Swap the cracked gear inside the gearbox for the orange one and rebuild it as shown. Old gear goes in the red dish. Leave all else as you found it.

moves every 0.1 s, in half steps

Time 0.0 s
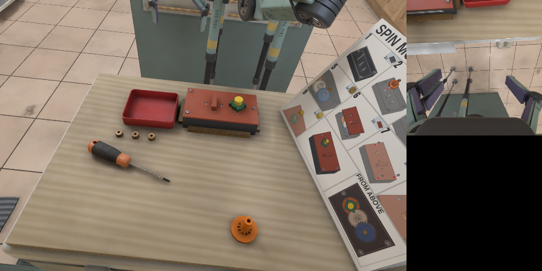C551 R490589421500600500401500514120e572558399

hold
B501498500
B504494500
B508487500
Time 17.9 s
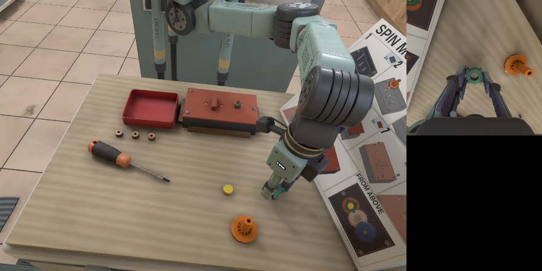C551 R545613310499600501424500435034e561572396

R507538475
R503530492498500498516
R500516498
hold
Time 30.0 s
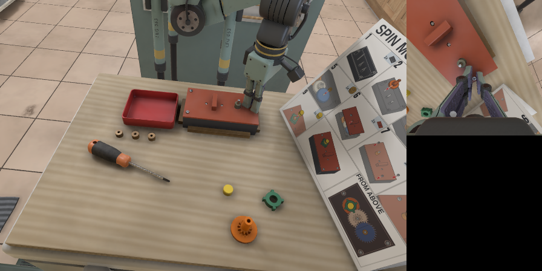C551 R540608367500600500554500584008e578561448

R497502494500376500500e499500494
R499502494500378500500e499500494
R501502494500376500500e499502494
R501502494500384500510e499498496
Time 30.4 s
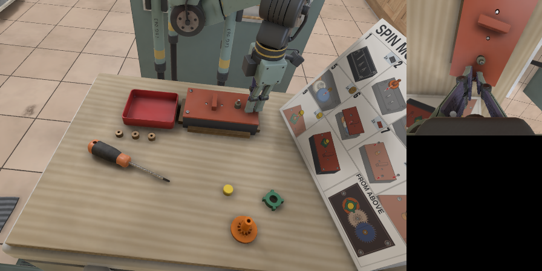C551 R540608365500600500468500595008e578560446

R501502496500426500506
hold
R500500500500496500500
R500500502500508500500
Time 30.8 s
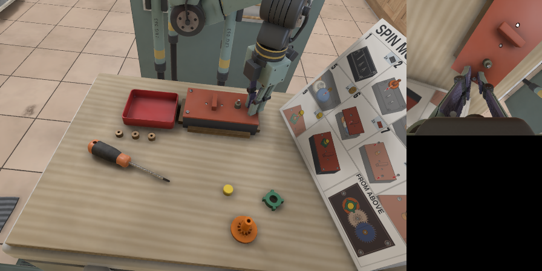C551 R540609365500600500449500586014e578560446

R501500504500550500500e511530492
R499500504500596500500
R499500504500618500500
R499500506500622500500e508522497
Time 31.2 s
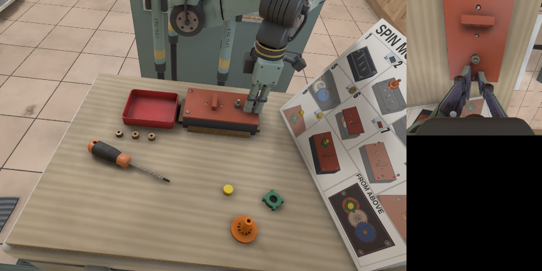C551 R540609366500600500514500599014e580568444

R501500506500622500500e503504506
R505500505500622500500e501500506
R505500505500620500500e501500506
R504500503500622500500e503506504
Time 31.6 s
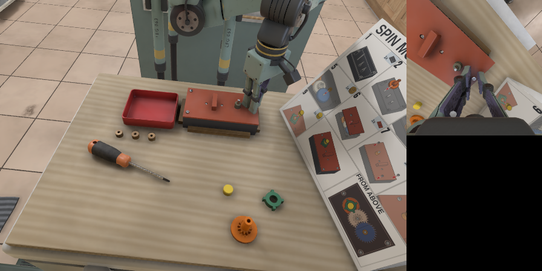C551 R540609367500600500580500560014e581568445

R504500501500622500500e501500504
R506502501500624500500e500502502
R508500499500622500500e500500502
R508500499500624500500e500500502
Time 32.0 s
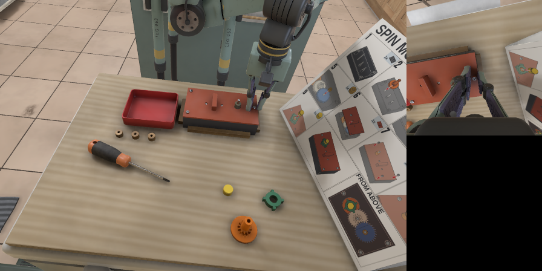C551 R542609367500600500597500474014e581569446

R506500497500622500500e500500500
R503500496500620500500e498494500
R503500494500624500500e498494498
R503500494500622500500e499500496
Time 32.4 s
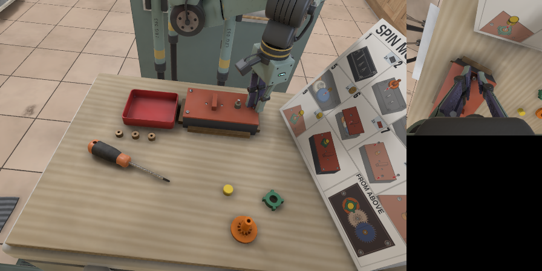C551 R543609366500600500530500405014e581568446

R501500494500624500500e499498496
R499500494500624500500e501504492
R497500494500622500500e497494492
R497502494500622500500e501506492
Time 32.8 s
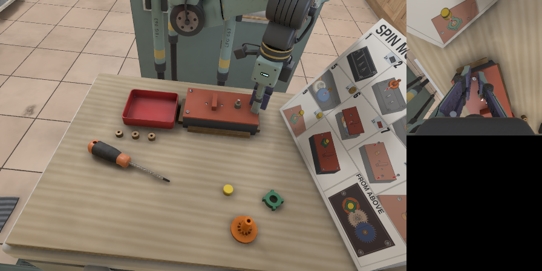C551 R542609365500600500445500417014e581568444

R495500495500624500500e499500494
R494500497500624500500e499500494
R494500499500624500500e500498498
R494500499500614500500e503512492
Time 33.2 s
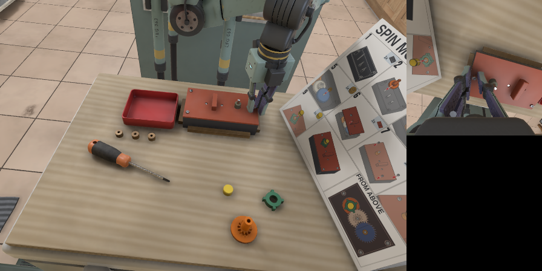C551 R541609365500600500400500492014e581568443

R498500498500572500500
R500500500500528500500
R500500500
hold
hold
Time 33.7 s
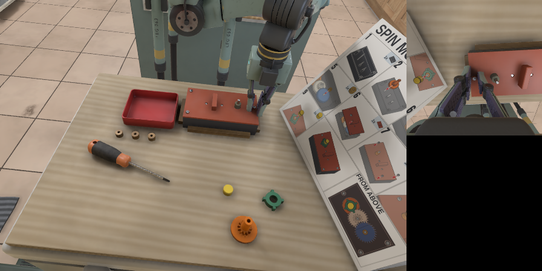C551 R541609364500600500401500514014e581571442

R498500500
R498500500500500500486
hold
hold
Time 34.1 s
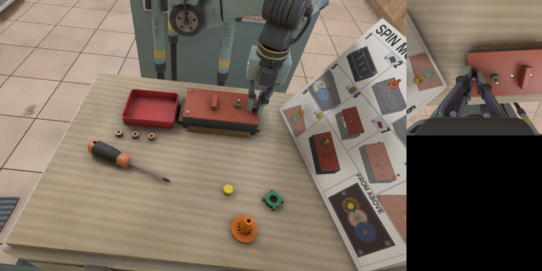C551 R541609364500600500401500514009e581570442

hold
hold
hold
R500500500500492500500
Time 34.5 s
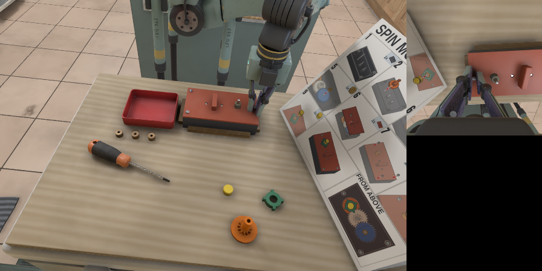C551 R541609364500600500401500514008e581570442

R502500500500450500500
R504500501500404500500
R504500501500382500500e485448524
R504500503500378500500e485454522
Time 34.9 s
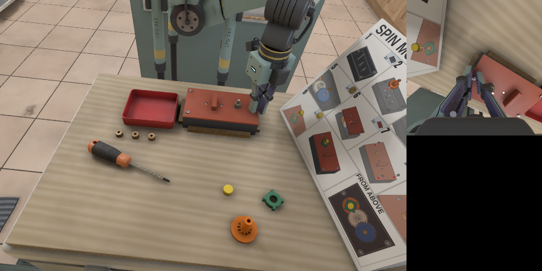C551 R542609365500600500414500448008e579564445

R503500504500380500500e494480517
R503500506500376500500e499498508
R501500506500378500500e499494508
R501500506500376500500e501500506
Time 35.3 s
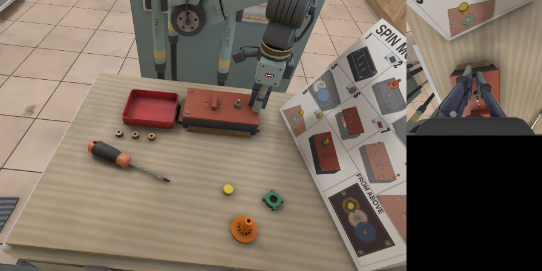C551 R543609366500600500476500403008e578561448

R499500506500376500500e503504504
R497500506500380500500e501502506
R495500505500376500500e501502504
R495500505500378502500e501502504
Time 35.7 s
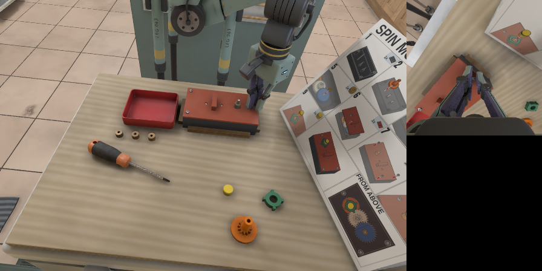C551 R542609367501600500562500422008e578561448

R494500503500380502500e500500502
R494500503500380500500e500500500
R492500501500378500500e500498500
R492500499500376500500e501502496
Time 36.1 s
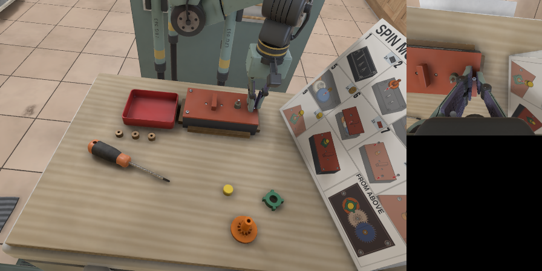C551 R541609367500600500600500510008e578561449

R494500499500378500500e503508494
R494500497500376500500e497496494
R494502497500376500500e499498496
R495502495500378500500e501504494
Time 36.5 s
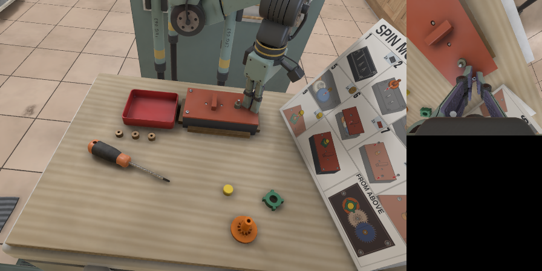C551 R540608367500600500554500584008e578560448

R497502494500378500500e499498494
R497502494500380500500e499500494
R499502494500376500500e501504494
R501502494500386500510e501506496
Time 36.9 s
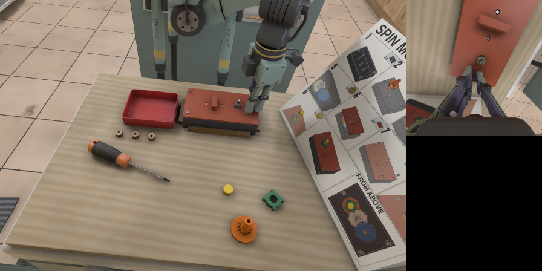C551 R540608365500600500468500595008e578561446

R501502496500428500506
R500502498500474500500
hold
R500500502500508500500
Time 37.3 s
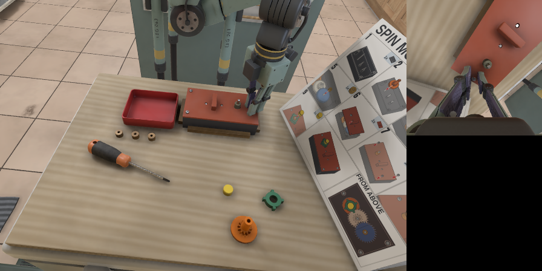C551 R539609365500600500449500586014e578560446

R501500504500550500500
R499500504500594500500
R499500506500618500500
R501500506500620500500e509528495
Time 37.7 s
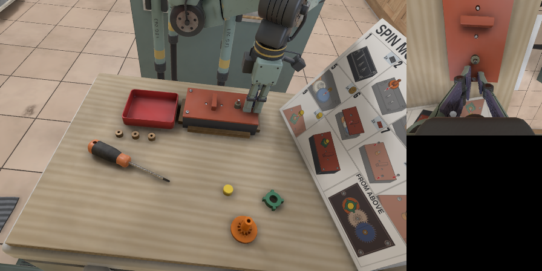C551 R539609366500600500515500599014e580567444

R503500506500620500500e504510503
R503500506500622500500e503504504
R503502504500622500500e501498506
R504500503500622500500e503506504
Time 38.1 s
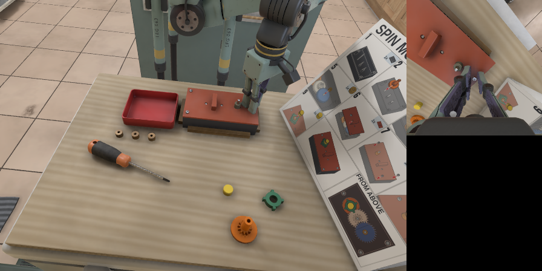C551 R540609367500600500586500550014e581568445

R506500503500622500500e499498504
R506500501500622500500e500502502
R506500499500622500500e500502502
R506500497500622500500e500500502
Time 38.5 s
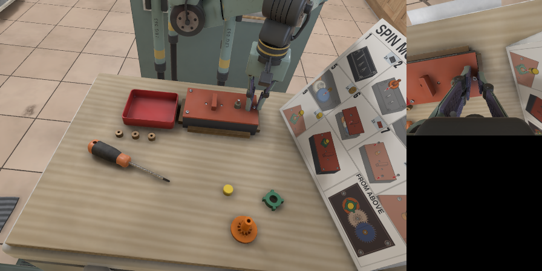C551 R541609367500600500593500464014e581569446

R506500497500624500500e500498500
R505500495500624500500e498492500
R505502493500624500500e498494498
R503500494500622500500e499500496
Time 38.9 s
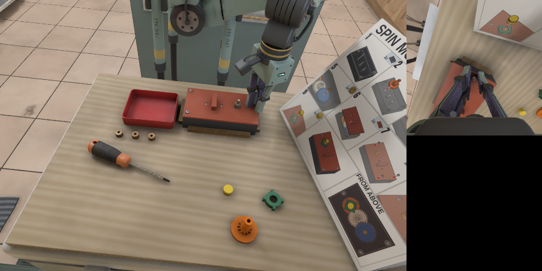C551 R542609366500600500530500404014e581568446

R499500494500622500500e499498496
R499500494500622500500e501504494
R497500494500624500500e499498496
R497500494500624500500e499500494
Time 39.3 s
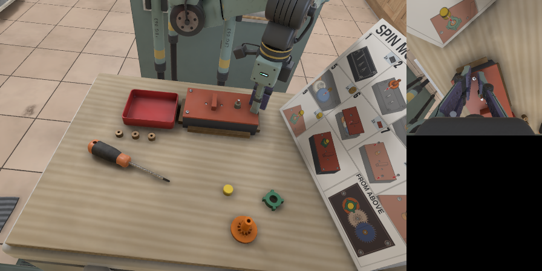C551 R542609365500600500443500418014e581568444

R495500495500622500500e497494494
R496500497500622500500e501506494
R496500499500624500500e501504496
R494500499500614500500e503512492
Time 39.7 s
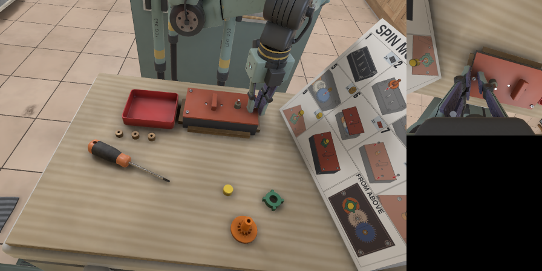C551 R541609365500600500400500492014e581569443

R496500499500572500500
R498502500500528500500
R500500500
hold
R500500500500500500486
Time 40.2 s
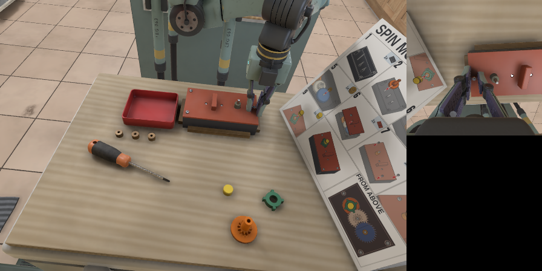C551 R541609364500600500401500514014e581571442

hold
hold
hold
hold
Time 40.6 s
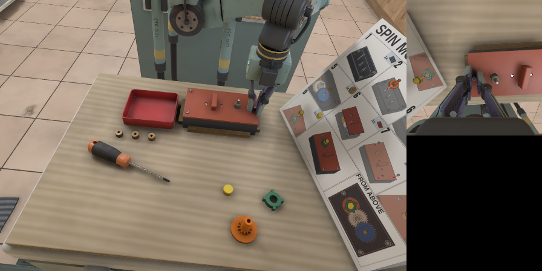C551 R541609364500600500401500514009e581571442

hold
R500500500500490500500
R502500500500450500500
R504500501500406500500
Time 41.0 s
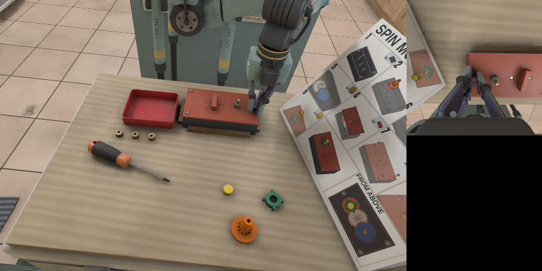C551 R541609364500600500400500499008e581569442

R506500501500382500500e485450524
R506500503500380500500
R505500505500376500500e492476515
R503500506500378500500e501502506
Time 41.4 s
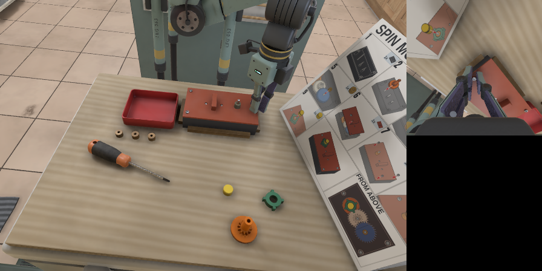C551 R542609365500600500436500423008e578561447

R503500506500376500500e501500508
R501500506500376500500e501502506
R499500506500380500500e499494506
R499500506500378502500e499498506
